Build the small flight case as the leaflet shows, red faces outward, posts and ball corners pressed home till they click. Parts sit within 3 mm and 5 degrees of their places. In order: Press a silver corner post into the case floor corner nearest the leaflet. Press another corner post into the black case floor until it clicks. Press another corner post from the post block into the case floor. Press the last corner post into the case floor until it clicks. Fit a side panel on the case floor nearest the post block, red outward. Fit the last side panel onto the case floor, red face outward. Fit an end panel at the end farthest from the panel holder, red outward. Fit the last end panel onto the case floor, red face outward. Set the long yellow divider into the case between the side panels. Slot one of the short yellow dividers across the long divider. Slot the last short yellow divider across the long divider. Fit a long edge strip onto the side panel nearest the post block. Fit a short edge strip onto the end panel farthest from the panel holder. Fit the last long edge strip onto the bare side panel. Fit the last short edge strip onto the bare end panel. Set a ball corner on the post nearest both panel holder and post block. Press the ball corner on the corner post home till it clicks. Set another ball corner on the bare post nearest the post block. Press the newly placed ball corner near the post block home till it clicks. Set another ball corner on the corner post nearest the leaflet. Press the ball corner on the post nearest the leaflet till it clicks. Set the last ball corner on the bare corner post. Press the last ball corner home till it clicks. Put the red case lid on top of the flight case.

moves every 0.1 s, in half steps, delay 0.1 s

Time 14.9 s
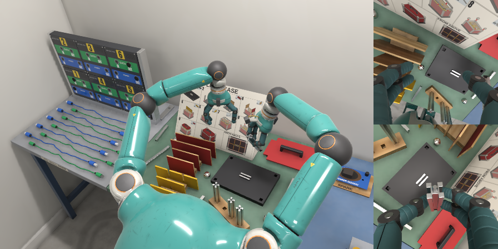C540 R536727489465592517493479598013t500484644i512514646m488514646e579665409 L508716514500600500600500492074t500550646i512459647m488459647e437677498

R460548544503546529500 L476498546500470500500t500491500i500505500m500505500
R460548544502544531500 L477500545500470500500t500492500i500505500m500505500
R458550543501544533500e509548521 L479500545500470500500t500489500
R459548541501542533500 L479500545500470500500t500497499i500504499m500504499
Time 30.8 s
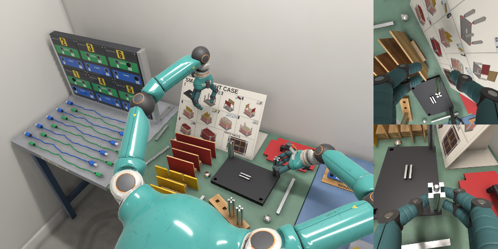C540 R561753479444567547559493580018t500483645i512518647m488517646e605694380 L495716541499600501586500550044t500532645i512470646m488470646e437678498

Rt500492500i500507500m500507500
R501498498
R503486497i500504500
R506472496t500498501m500502500
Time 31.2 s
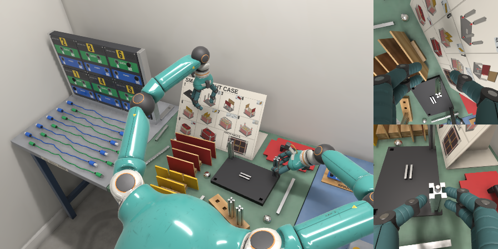C540 R561753479443568547559494580031t500476645i512524647m488523646e605694380 L495716541499600501586500550044t500532645i512470646m488470646e437678498

R510454491
R514440488500498500500
R510440487500494496500e496466483
R502446484500490489500
